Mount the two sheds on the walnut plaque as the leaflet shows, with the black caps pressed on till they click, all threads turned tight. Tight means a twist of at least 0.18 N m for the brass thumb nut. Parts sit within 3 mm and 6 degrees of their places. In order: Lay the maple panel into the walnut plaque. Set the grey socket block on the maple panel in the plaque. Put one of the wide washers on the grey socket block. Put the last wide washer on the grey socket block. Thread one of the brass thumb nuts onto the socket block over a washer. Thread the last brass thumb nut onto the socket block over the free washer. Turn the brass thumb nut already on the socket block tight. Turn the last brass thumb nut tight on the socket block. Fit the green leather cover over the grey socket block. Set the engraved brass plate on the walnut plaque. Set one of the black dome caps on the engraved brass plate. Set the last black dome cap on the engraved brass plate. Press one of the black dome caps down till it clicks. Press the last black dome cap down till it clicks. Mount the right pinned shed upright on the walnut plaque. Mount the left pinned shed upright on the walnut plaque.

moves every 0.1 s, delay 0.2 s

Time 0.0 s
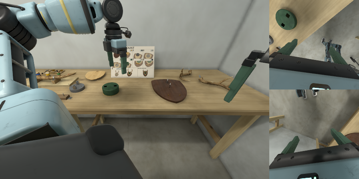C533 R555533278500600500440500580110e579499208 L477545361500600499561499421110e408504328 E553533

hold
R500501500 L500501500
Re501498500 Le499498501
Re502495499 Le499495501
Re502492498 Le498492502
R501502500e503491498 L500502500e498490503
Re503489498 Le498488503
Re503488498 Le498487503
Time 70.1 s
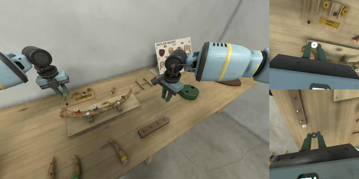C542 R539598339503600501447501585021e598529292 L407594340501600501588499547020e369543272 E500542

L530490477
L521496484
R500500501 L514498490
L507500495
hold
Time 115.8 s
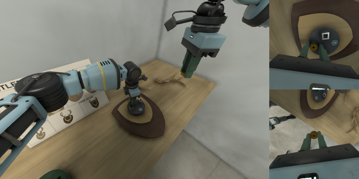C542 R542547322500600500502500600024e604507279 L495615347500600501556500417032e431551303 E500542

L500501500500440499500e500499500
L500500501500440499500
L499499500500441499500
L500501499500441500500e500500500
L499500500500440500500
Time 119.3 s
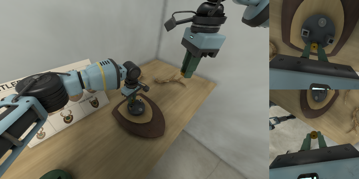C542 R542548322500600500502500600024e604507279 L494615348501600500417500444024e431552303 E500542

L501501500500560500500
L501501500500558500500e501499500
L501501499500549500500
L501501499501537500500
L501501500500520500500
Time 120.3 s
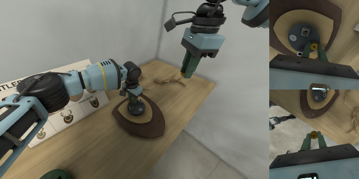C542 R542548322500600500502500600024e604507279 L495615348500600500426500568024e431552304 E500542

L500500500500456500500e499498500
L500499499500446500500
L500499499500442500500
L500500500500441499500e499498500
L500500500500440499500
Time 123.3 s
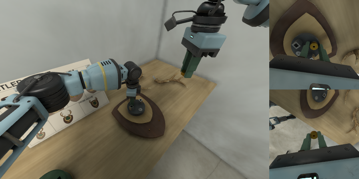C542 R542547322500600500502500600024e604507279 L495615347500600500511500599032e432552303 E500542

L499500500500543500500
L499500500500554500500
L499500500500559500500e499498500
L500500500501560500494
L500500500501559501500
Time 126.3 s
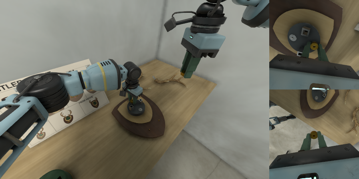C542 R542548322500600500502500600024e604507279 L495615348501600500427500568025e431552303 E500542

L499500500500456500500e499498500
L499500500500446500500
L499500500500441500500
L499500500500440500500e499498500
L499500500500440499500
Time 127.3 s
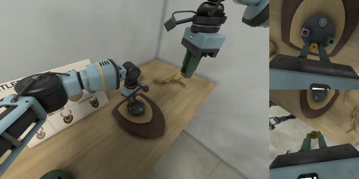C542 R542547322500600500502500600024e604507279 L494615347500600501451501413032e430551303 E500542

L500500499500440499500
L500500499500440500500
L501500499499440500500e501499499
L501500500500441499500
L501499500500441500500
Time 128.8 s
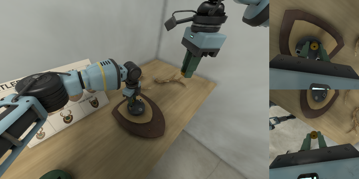C542 R542547322500600500502500600024e604507279 L495615347500600500536500593032e431551303 E500542

L500500500500492500500
hold
hold
L500500500500514500488
L500500500500530500500
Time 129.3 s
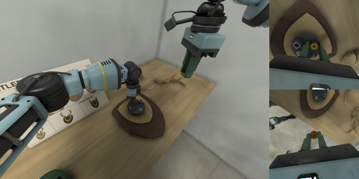C542 R542547322500600500502500600024e604507279 L495615347500600500511500599032e431551303 E500542

L499500499500544500500e499498500
L499500500500553500500
L499500500500558500494
L499500500500560500500e499500500
L500501500500560500500
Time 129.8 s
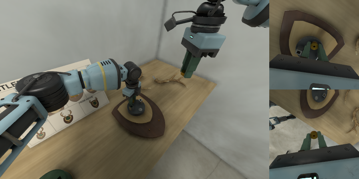C542 R542548322500600500502500600024e604507279 L495615347500600500580500560024e431552303 E500542

L500501500501560501500
L500501500501560501500e499499500
L500501500500559500500
L500501500500559500500
L500501500500560501500e501499500
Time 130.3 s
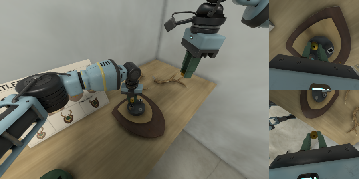C542 R542548322500600500502500600024e604507279 L494615347500600501590500456024e430551303 E500542

L500501501500560501500
L500501501500560501500
L500501501500560500500e500499500
L501501501500560500500
L501501501501560500500
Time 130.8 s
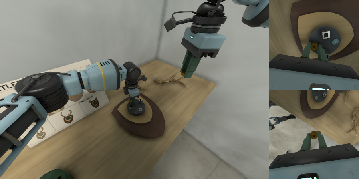C542 R542548322500600500502500600024e604507279 L494615347500600500512500401024e430551304 E500542

L501501501501559500500
L501501500501560500500e501499501
L501501500500560501500
L501501500500560501500
L501501500500560500500e501500500
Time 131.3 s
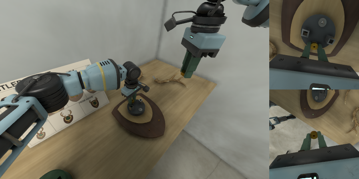C542 R542547322500600500502500600024e604507279 L494615348500600500411500454024e431551303 E500542

L501501500500560500500
L501501500500558500500
L501500500500549500500
L501500500500537500500e500498500
L501500500500520500500
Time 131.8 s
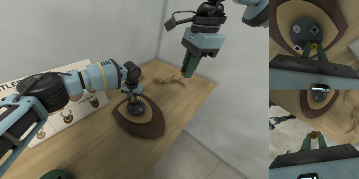C542 R542547322500600500502500600024e604507279 L495615348500600500412500547024e431552303 E500542

L501500500500507500500
hold
hold
L500500500500487500510
L500500500500472500508
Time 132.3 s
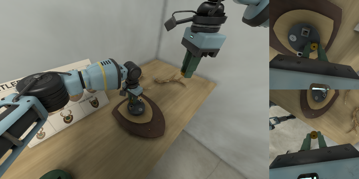C542 R542547322500600500502500600024e604507279 L495615347500600500427500568024e432551303 E500542

L500500500500457500500
L500500500500447500500e499498499
L499500500500443499500
L500500500500443499500
L500501499500442500500e499500500
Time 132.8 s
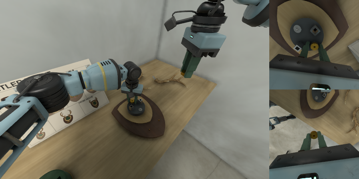C542 R542547322500600500502500600024e604507279 L495615348500600500400500506032e431551303 E500542

L500500500500442500500
L500500500500442500500
L499500499500442500500e500498500
L500500499500442500500
L500499500500442500500
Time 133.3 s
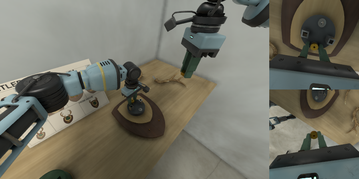C542 R542547322500600500502500600024e604507279 L494615347501600500446501416032e431552303 E500542

L500501500499442499500e500500500
L500500500500442499500
L500500500500442500500
L501500499500442500500e501499501
L501500500500442499500
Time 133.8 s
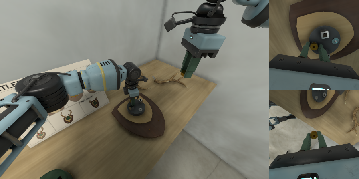C542 R542548322500600500502500600024e604507279 L494615347500600501548500412032e431552303 E500542

L500500500500443499500
L500500500499442499500e501499500
L500500500499442500500
L501499501500442500500
L501501500500442500500e501500500
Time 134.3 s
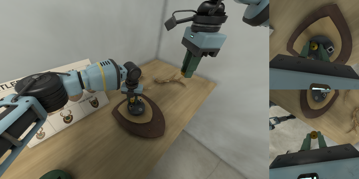C542 R542547322500600500502500600024e604507279 L495615347500600500600500500032e431551303 E500542

L500500500500442500500
L500500501500443499500
L500500500500443499500e500499500
L499500500500443500500
L500499501500453500500
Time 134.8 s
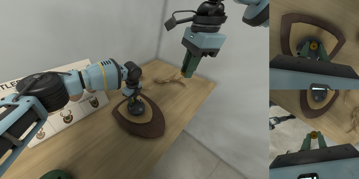C542 R542547322500600500502500600024e604507279 L495615347500600500549500587032e431551303 E500542

L500501500500464500500
L500500500500480500500
hold
hold
L500500500500514500482e500497500
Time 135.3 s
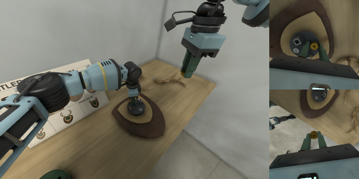C542 R542547322500600500502500600024e604507279 L495615347500600500485500599032e432552303 E500542

L500500500500529500500
L500500500500544500500
L500500500500554500500e499499500
L500500500500558500500
L499500500500560500500
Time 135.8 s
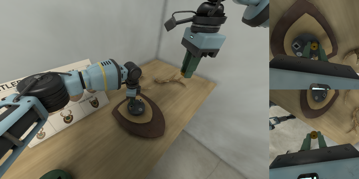C542 R542547322500600500502500600024e604507279 L495615347500600500543500590023e431551303 E500542

L499500500500560500500e499499500
L499500500501559500500
L499499501501559500500
L500499501500560501500e500499499
L500499501501560501500
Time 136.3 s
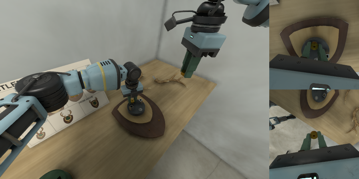C542 R542547322500600500502500600024e604507279 L494615347500600500599500513023e430552303 E500542

L500499501501560501500
L500499501501560500500e500498501
L500499501500559500500
L500499501501560501500
L501499501501560500500e501499500
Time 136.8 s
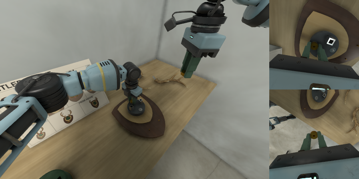C542 R542547322500600500502500600024e604507279 L494615347500600500547500412023e430551303 E500542

L501499501500560500500
L501499501500560500500
L501499501501560500500e501499501
L501499501501560500500
L501499500501560501500
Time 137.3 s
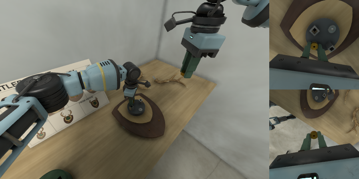C542 R542548322500600500502500600024e604508279 L494616348501600500452500412023e431552303 E500542

L501499500501560500500e500498500
L501499500500560500500
L501499500500559500500
L501499500500549500500
L501500500501537500500e500498500
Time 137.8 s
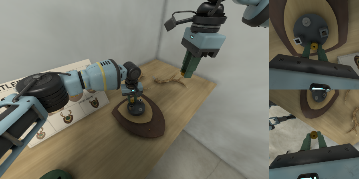C542 R542548322500600500502500600024e604507279 L494615348500600500401500513026e431552303 E500542

L500500500501521500500
L500500499500508500500
hold
hold
hold
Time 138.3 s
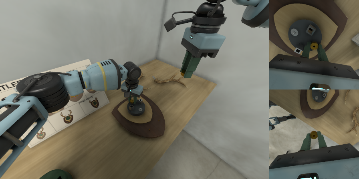C542 R542548322500600500502500600024e604507279 L495615348500600500411500546024e431552303 E500542

hold
L500500500500507500500
L500500500500513500500
L500500500500516500500
L500500500500515500500
L500500500500510500500
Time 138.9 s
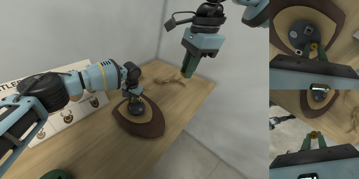C542 R542548322500600500502500600024e604507279 L495615348500600500420500560024e431552303 E500542

hold
hold
R496504500500495500500 L500500500500501500510
R491510501500489500500
R485519503500481500500 L500499500
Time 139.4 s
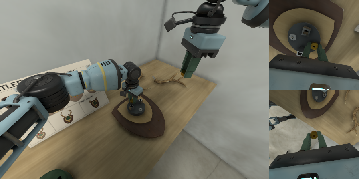C542 R541548322500600500499500600024e603508280 L495615348501600500425500566030e431552303 E500542

R479527505500474500500 L500498500
R474535507500467500500 L499493500
R471540509500463501500e482519520 L498487499500499500500
R471543510500462501500 L493481496500495500500
R472543511500462500500 L485478491500490500500
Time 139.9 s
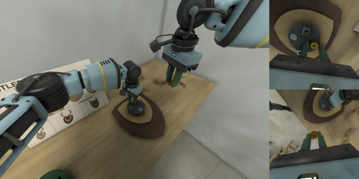C542 R529564325500600500450500587024e596516288 L494612348500600500425500566033e431551303 E500542

R472544512500463500500 L474477485500484500500e467484497
R472544513501464501500 L465478480499478500500e458483493
R474545513501465501500 L457482476499473500500e451487489
R475544514501466500500 L453485473499471500500e447491484
R478543514500469500500 L451489472499469500500e447493480
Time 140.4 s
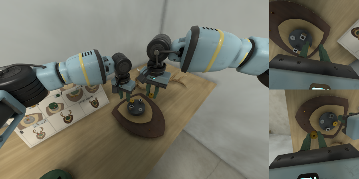C542 R515587332500600500407500536024e584529298 L480601339500600500408500538033e412543300 E500542

R480537513500473500500 L452490473500469500500
R486533510500480500500 L456493474499472500500
R491525507501487501500 L463495478499476500500
R496515504501493501500 L473497484499483500500
R498509501 L483499490499489501500
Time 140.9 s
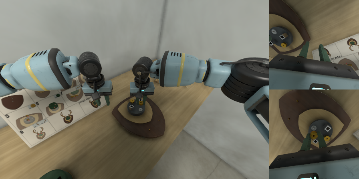C542 R506607338500600500400500493024e573541302 L456596326501600500401501487033e387541289 E500542

L491500495
L497500499500498500500
hold
hold
hold
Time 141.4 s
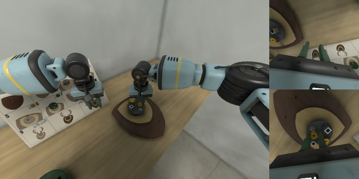C542 R505609338500600500400500491024e573543303 L451596323500600500403500477033e383541286 E500542

R501500500
R501501499
R502503497500500499500
R502504495
R502505495
R502505497
R502506498
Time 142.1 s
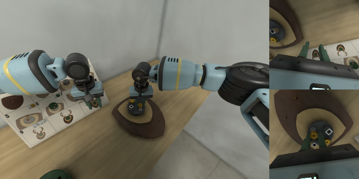C542 R506610337501600500400501491024e574543302 L451596323500600500403500477033e383541286 E500542

R501505499
R500504499
R499503500
R499504500
R499505500 L500501500
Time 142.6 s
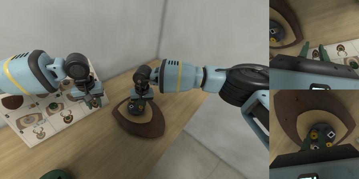C542 R507612336501600500400501491024e574544302 L451596323500600500403500477033e383541286 E500542

hold
R499506500
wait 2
R499504500
R499502501
hold
R499502500
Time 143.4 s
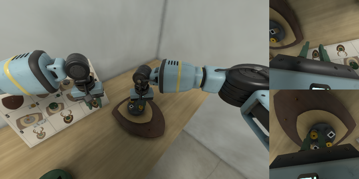C542 R507612336501600500400501491024e574544303 L451596323500600500403500477033e383541286 E500542

hold
hold
hold
R500502499
hold
hold
hold
R500502500
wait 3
